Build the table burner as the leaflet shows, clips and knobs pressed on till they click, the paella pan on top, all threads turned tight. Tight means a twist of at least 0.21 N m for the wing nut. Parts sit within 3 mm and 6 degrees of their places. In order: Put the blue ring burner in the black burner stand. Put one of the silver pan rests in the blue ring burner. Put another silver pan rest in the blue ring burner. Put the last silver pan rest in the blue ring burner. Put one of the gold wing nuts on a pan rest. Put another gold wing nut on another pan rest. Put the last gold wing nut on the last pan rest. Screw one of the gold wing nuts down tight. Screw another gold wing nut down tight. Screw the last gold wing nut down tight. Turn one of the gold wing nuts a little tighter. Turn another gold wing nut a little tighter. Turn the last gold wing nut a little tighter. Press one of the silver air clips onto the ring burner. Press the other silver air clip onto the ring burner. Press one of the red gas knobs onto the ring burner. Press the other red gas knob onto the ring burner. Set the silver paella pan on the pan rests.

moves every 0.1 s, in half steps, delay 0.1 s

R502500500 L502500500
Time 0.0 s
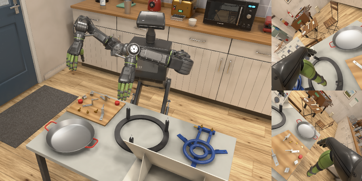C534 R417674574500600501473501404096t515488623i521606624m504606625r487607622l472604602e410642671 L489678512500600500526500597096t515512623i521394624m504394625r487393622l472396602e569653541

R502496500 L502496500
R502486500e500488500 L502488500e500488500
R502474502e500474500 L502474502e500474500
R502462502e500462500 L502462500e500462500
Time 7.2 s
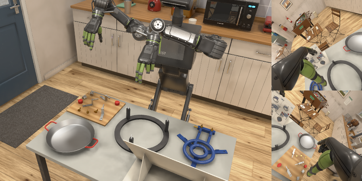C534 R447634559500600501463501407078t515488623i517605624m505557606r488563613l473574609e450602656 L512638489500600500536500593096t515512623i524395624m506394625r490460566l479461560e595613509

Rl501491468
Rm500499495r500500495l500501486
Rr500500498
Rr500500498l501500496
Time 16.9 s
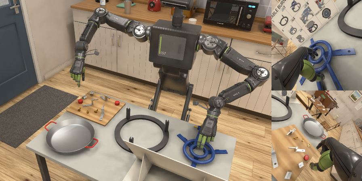C534 R419703570500600501482501402038t515511624i515583625m506544574r490540566l479539560e443624659 L595734479499600499544501590070t515496624i524411625m506410625r490460566l479461560e672663533

L500514500t500489500i500506500m500506499r500500499l500500499
Lt500502500i500499500m501500500r500500501l500500501
Li500499500l501500500
Lt500497500i500505500m500505501
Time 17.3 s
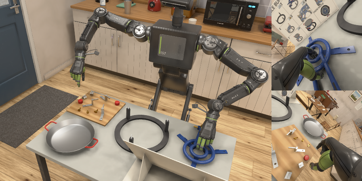C534 R419703570500600501482501402038t515511624i515583625m506544574r490540566l479539560e443624659 L595737479499600499544501590058t515488625i524415625m506415625r490460566l479461559e671665533

Lt500496500i500505500m500505500
Lt500496500m500505500
Lt500496500i500505500m500501500
hold
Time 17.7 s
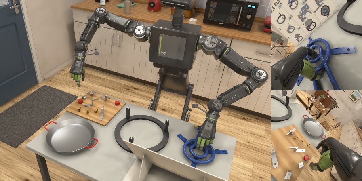C534 R419703570500600501482501402038t515511624i515583625m506544574r490540566l479539560e443624659 L595737479499600499544501590055t515487625i524418625m507418626r490460566l479461559e671665533

Lt500496500i499500500
Lt500501500i500501500
Lt501485497i499508499m499509498r500500498l500500499
Lt502469492i499517497m499516496r500500497l500500497
Lt504458485i498523495m499522493l501500497
Lr500500497
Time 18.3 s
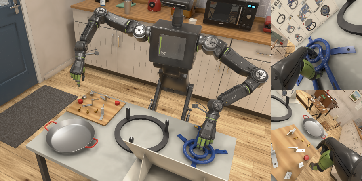C534 R419703570500600501482501402038t515511624i515583625m506544574r490540566l479539560e443624659 L595738479499600499544501590047t515482624i523420625m506420625r490460564l479461558e671665533

Lt504458485i498524495m499523493r500500497l501499497
hold
L500498500500500500500i499525495r500500497
Lr500500497l500500498
hold
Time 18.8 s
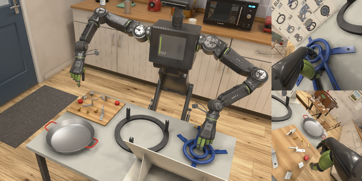C534 R419703570500600501482501402038t515511624i515583625m506544574r490540566l479539560e443624659 L595738479499600499544501590046t515482624i523421625m506420625r490460561l479460554e671665533

Lr500499497l500500498
hold
L501496502
Li498524495r500499499l500499499
hold
R501500502
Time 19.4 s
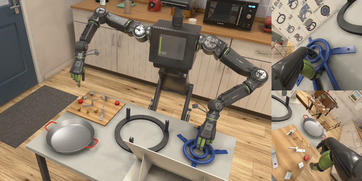C534 R419703570500600501482501402038t515511624i515583625m506544574r490540566l479539560e443624659 L595738479499600499544502590046t515482624i523421625m506420625r490459557l478459551e671665533

Lr499499499l500499499
L500488500
L500472500
L497444499
L493414500
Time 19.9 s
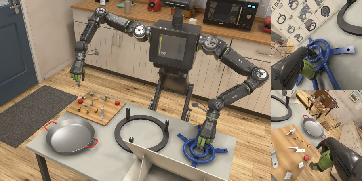C534 R419703570500600501482501402038t515511624i515583625m506544574r490540566l479539560e443624659 L595735479500600500544501590046t515482624i523421625m506421625r490458556l478458551e672664533

L484390505
L476386511
L465394516
L453406519
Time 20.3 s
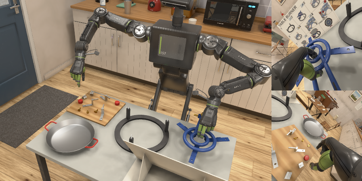C534 R419703570500600501482501402038t515511624i515583625m506544574r490540566l479539560e443624659 L591714481500600499544501590046t515482624i523421625m506421625r490458556l478458551e673658533

L440414525e466498463
L429422530e452504452
L422434534498498501500e436512446
L417444538e425516444
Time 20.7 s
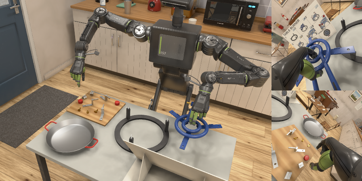C534 R419703570500600501482501402038t515511624i515583625m506544574r490540566l479539560e443624659 L578698487499600499544501590046t515482624i523421625m506421625r490458556l478458551e666658525

L414454540e413512444
L411462539e406510447
L409472540497500499500e394508452
L408480541e393510460
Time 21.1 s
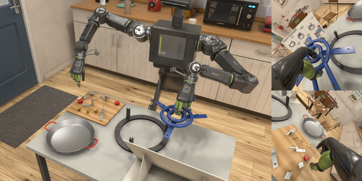C534 R419703570500600501482501402038t515511624i515583625m506544574r490540566l479539560e443624659 L559690495499600500543501590046t515482624i523421625m506421625r490458556l478458551e648661513

L407488544e390512471
L409496543497498502500t503458484r500499500e390510481
L410508542e394510491
L412518541e402516500
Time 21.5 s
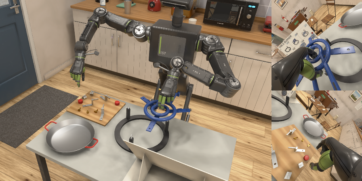C534 R419703570500600501482501402038t515511624i515583625m506544574r490540566l479539560e443624659 L541689503500600499543501590046t515482624i523421625m506421625r490458556l478458551e624663507

L420534538497500502500e414520508
L434550534e433528515
L456552524e458526516
L482542512e484522513
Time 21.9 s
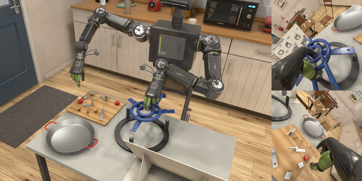C534 R418703570500600501482501402038t515511624i515583625m506544574r490540566l479539560e443624659 L524698511500600499542501591046t515482624i523421625m506421625r490457556l478458551e605668508

L497524502e502514506
Le504506502
hold
hold
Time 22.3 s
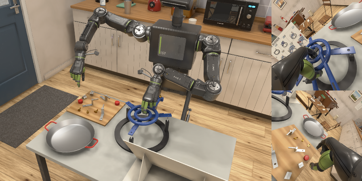C534 R419703570500600501482501402038t515511624i515583625m506544574r490540566l479539560e443624659 L521705512499600499542501591046t514482624i523421625m506420625r490457556l478458551e603672510

hold
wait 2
L506494501
hold
hold
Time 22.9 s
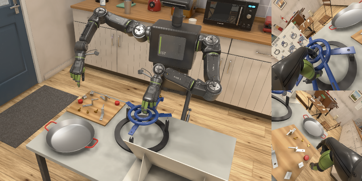C534 R419703570500600501482501402038t515511624i515583625m506544574r490540566l479539560e443624659 L521705512499600499542502591046t514482624i523421625m506420625r490457556l478458551e603672510

hold
L502502503
L502512506499498503500
L503516508
L502512506499500503500
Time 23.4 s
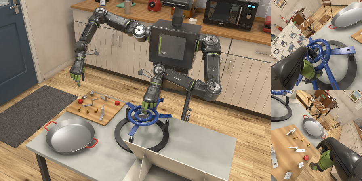C534 R419703570500600501482501402038t515511624i515583625m506544574r490540566l479539560e443624659 L521707512499600499542501591046t514482624i523421625m506420625r490457556l478458551e604673511

L502506503
L503502501
L503500501
hold
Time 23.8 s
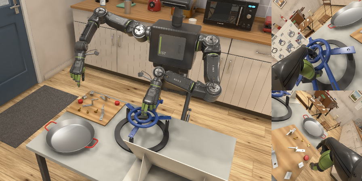C534 R419703570500600501482501402038t515511624i515583625m506544574r490540566l479539560e443624659 L521711513498600499542501591046t514481624i523421625m506420625r490457556l478458551e604675512

hold
L504492502
L504494502
L504504502
L504514502
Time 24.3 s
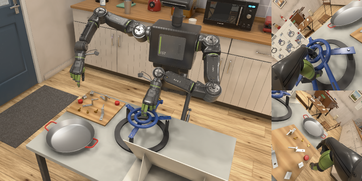C534 R418703570500600501482501402038t515511624i515583625m506544574r490540566l479539560e443624659 L521711513498600499542501591046t514481624i523421625m506420625r490457556l478458551e604675512

L504516502
L503510501e504502499
L503504501e502498499
L503500501e502500499
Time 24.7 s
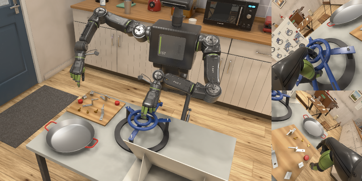C534 R419704570500600501482501402038t515511624i515583625m506544574r490540566l479539560e443624659 L521715513498600500542501591046t515481624i523421625m506420625r490457556l478458551e605677513

Le502500499
hold
hold
L503494501498500501500
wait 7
L503500501500500500500t502470492i500517497m500516496
Lt500491499i500505500m500505500
Lt500501500i500499500m500499500
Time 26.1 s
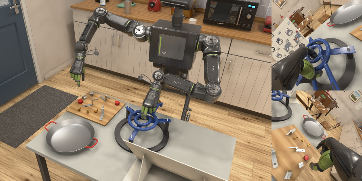C534 R419703571500600501482501402038t515511624i515583625m506544574r490540566l479539560e443624659 L521716513498600499541502591046t515482624i523421625m507420625r490457556l478458551e605677513

Lt500503500i499496500m499497500
Lt500505500i500495500m499495500
Lt500514499i500488499m500488499r500502503l500501501
Lt500512500i501491500r500502506l501502505
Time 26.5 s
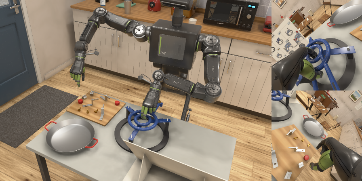C534 R419703571500600501482501402038t515511624i515583625m506544574r490540566l479539560e443624659 L521715513498600499542502591055t515486624i523416626m506416626r490457556l478458551e605677513

Lt500506500i501498500m500496500r500501505l500502504
L503498501m500503500r500500503l501501506
R508502497501508502500 L503486501i500504500m500505500r500500502
R514506496500518500500 L506472498500502500500r500500502l501500504
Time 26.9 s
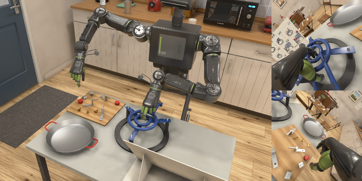C534 R419703571500600501482501402038t515511624i515583625m506544574r490540566l479539560e443624659 L521715513498600499542502591070t514495624i524411626m506409625r490459561l478461555e605677513

R523510495500528500500 L520458494502510499500t501499500r500500502l500500502
R528512491500534500500 L535450491502516499500r500500502
R534516490500540500500 L551454486501526502500r500500502l500500501
R536520489500548500500 L574466478501540502500
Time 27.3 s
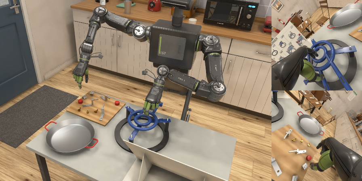C534 R423706569500600501461501408038t515511624i515583625m506544574r490540566l479539560e443623658 L526706512498600500550501587067t515494624i523413625m506412625r490459564l478461559e609673510

R536520486500556500500 L595478474503552501500r500501501e646456500
R540522484500560500500 L612484470504560499500r500501501
R543528482500566500500 L622486468504566499500
R540528484500562500500 L622488468503566501500e653434555
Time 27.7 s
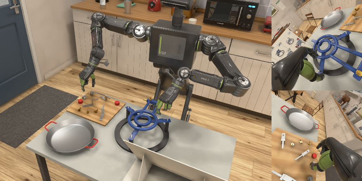C534 R430710566501600501431501427038t515511624i515583625m506544574r490540566l479539560e440631654 L543701507498600501576501565066t515494624i523413625m506412625r490460566l478461560e638664510

R535526487500552500500 L613490469504562502500e619438558
R528526491500544500500 L605490470504558502500
R520524494502532499500 L603494471504558502500
R514522496502520499500 L603496471503558501500
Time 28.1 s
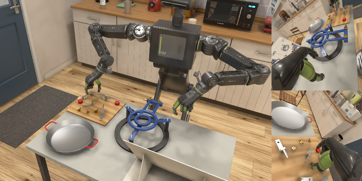C534 R438716563500600500408500460038t515511624i515583625m506544574r490540566l479539560e436646643 L568699500499600502597501525066t515494624i523413625m506412625r490460566l478461560e665652522

R508516497500510500500 L605498470503558501500
R504508499500504500500 L606502472503558501500
L592506476503552501500
L563512483503536501500
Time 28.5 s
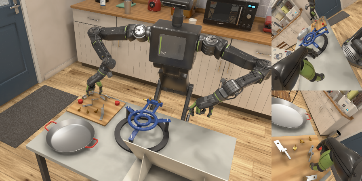C534 R440719563501600500405501470038t515511624i515583625m506544574r490540566l479539560e435651639 L593698493500600502598501478066t515494624i523413625m506413625r490460566l478461560e673649530

L535512491503520501500
L515508497
hold
hold
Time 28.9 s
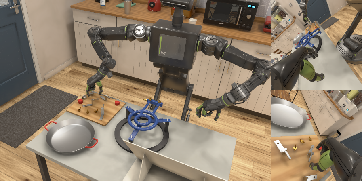C534 R440719563501600500405501470038t515511624i515583625m506544574r490540566l479539560e435651639 L599700491499600503594502466066t515494624i523413625m506413625r490460566l478461560e673650530

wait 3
L498502501
hold
L498502501
hold
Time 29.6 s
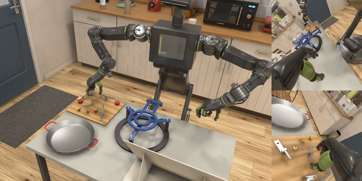C534 R440719563501600500405501470038t515511624i515583625m506544574r490540566l479539560e435651639 L599700491500600503594501466066t515494624i523413625m506413625r490460566l478461560e673650530

hold
R500518500501502502500
R500536500
R500540500503502501500
R503534501i500499500
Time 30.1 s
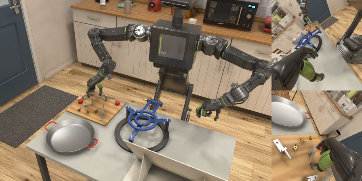C534 R440723563500600501405500470038t515511624i515583625m506544574r490540566l479539560e435653638 L599700491500600503594501466066t515494624i523413625m506413625r490460566l478461560e673650530

R500528500t500505500i500494500m500500499r500500499l500500499
R501520502t500500499i500499500m501500500r500500499
R500510500t500506500i500494500m500500499
Rt500499500i500501500m500500501r500500501
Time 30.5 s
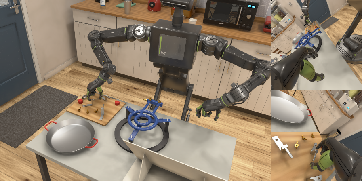C534 R440729563500600502404501471034t515513624i515580625m506544574r490540566l478539559e436656636 L599700491500600503594501466066t515494624i523413625m506413625r490460566l478461560e673650530

Ri500501500r500500501
R501500502t500504500i500495500
Ri500495500
Ri500495500
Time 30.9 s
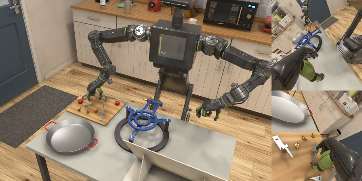C534 R440729562500600502404501471033t515514624i515579625m506544575r490540566l478539559e436657636 L599700491500600503594501466066t515494624i523413625m506413625r490460566l478461560e673650530

Rt500504500i500495500
Rt500499500i500499500
Rt500505499i501494499m500500499r500500499
Rt500511498i501489498m500500497r500500497l501500498
Rt501515497i502486497
Rt501514498m500500497r500500497l501501497
Rt501515498i501485497m500500497r500500497
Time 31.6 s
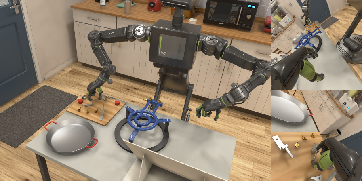C534 R440729563500600502404501471025t515519624i515574625m506544572r490540564l479539558e436657636 L599700491500600503594501466066t515494624i523413625m506413625r490460566l478461560e673650530

Rm500500497r500500497l501500498
Rm500500497r500500497l500500498
Rm500500497r500500497l500500498
R500498500
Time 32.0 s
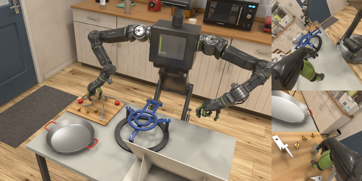C534 R440729563500600502404501471025t515519624i515574625m506544569r490540561l479540555e436657636 L599700491500600503594501466066t515494624i523413625m506413625r490460566l478461560e673650530

R500486500m500500497r500501497l500501498
R503470498
R518454481498494501500m500500497l500501498
R536444460501486502500e495504467
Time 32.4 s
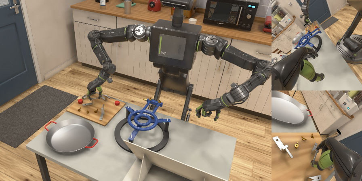C534 R440728562500600502404501471025t515519624i514574625m506544566r490540558l478540553e436656637 L599700491500600503594501466066t515494624i523413625m506413625r490460566l478461560e673650530

R553446439501480502500m500501498r500501499l500501499
R564452427500476500500
R570460421500474500500
R571462418500474500500r499501499
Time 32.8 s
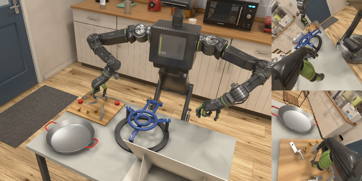C534 R451715550500600502409500458025t515519624i514574625m506545563r490541557l478542551e435660626 L599700491500600503594501466066t515494624i523413625m506413625r490460566l478461560e673650530

R572466420500474500500
R572466420498474501500
R571468418498474501500e527512406
R572470417498474501500e531504405
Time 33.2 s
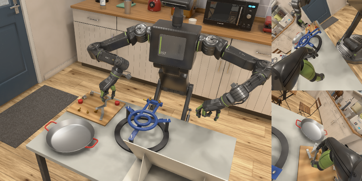C534 R466708532499600502419500441025t515519624i514574625m506545563r490542556l478542551e439667606 L599700491500600503594501466066t515494624i523413625m506413625r490460566l478461560e673650530

R572472417498474501500e536500409 L501500502500502500500
R573474419500474500500e540498414
R573474419499474498500e545494418
R573478419497474499500e548492423
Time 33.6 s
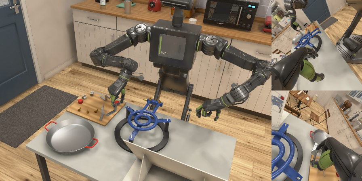C534 R482702513498600502432500427025t515519624i514574625m506545563r490542556l478542551e447667586 L599700491500600503594501465066t515494624i523413625m506413625r490460566l478461560e673650530

R572482417497474499500e552488426
R572486417498474501500
R568494422498474501500
R561506432497478499500
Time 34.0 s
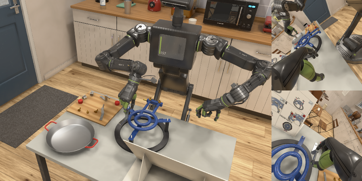C534 R498698495498600502448501415025t515519624i514574625m506545563r490542556l478542551e459665569 L599700491500600503594501465066t515494624i523413625m506413625r490460566l478461560e673650530

R539518458497486499500
R515524483497494499500
R501518497
hold
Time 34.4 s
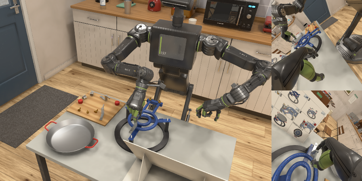C534 R507701484498600501458500409025t515519624i514574625m506545563r490542556l478542551e467665563 L599700491500600503594501465066t515494624i523413625m506413625r490460566l478461560e673650530

hold
hold
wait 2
R499498506
Rt500514497r500501500
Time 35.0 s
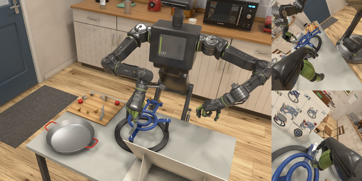C534 R507702484498600501458500409025t515519624i514574625m506545563r490542556l478542551e466666563 L599700491500600503594501465066t515494624i523413625m506413625r490460566l478461560e673650530

hold
hold
R500506500
R501512497502498499500
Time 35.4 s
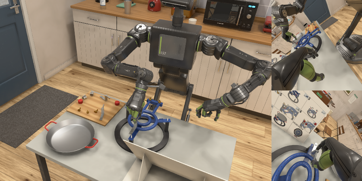C534 R507702485498600501458500409025t515519624i514574625m506545563r490543556l478542551e466666563 L599700491500600503594501465066t515494624i523413625m506413625r490460566l478461560e673650530

R501514497
R501510497
R500508500
R499506503
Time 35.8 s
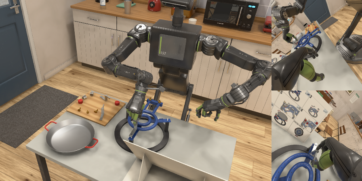C534 R507705483499600502458501409025t515519624i514574625m506545563r490543556l478542551e467667563 L599700491500600503594501465066t515494624i523413625m506413625r490460566l478461560e673650530

R499504503
hold
hold
hold
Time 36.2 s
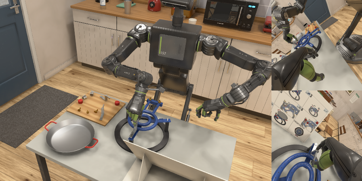C534 R507706484499600502459501409025t515519624i514574625m506545563r490543556l478542551e467668563 L599700491500600503594501465066t515494624i523413625m506413625r490460566l478461560e673650530

R500502500499502498500
R500504500
R500508500500502500500
R501510502
R499510503
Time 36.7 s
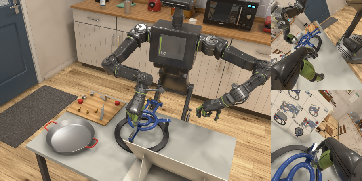C534 R507707483499600501457501410025t515519624i514574625m506545563r490543556l478542551e468668563 L599700491500600503594501465066t515494624i523413625m506413625r490460566l478461560e673650530

R499506503
R497504502
R499500503
hold
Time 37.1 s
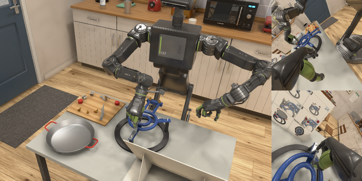C534 R507709483499600502457501410025t515519624i514574625m506545563r490543556l478542551e468669563 L599700491500600503594501465066t515494624i523413625m506413625r490460566l478461560e673650530

hold
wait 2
Rt500507499i501493499
Rt499500500i500499500
Rt500498500i500502500
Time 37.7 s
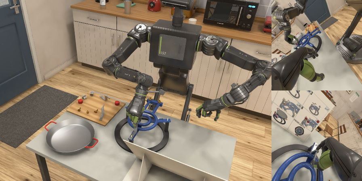C534 R507709483499600502457501410025t515519624i514574625m506545563r490543556l478542551e468669563 L599700491500600503594501465066t515494624i523413625m506413625r490460566l478461560e673650530

Rt500496500i500504500
Rt501493500i500508500m500499503r500499502l500499501
Rm500500506r500500504l501498505
Rt501496500m500500506r500499503l500499503
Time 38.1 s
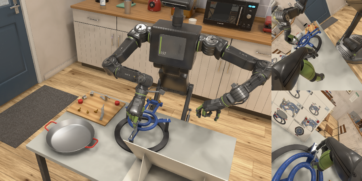C534 R507709483499600501457501410032t514515624i514578625m506544563r490543556l478542551e468669563 L599700491500600503594501465066t515494624i523413625m506413625r490460566l478461560e673650530

Rt500499500m500500506r500498506l501499505
R499492503i501500500m500499505r500498505l501499504
R499478503m500499504r500500503l501499504e495484496
R487464516500498500500t500499500i500501500m500500503r500500502
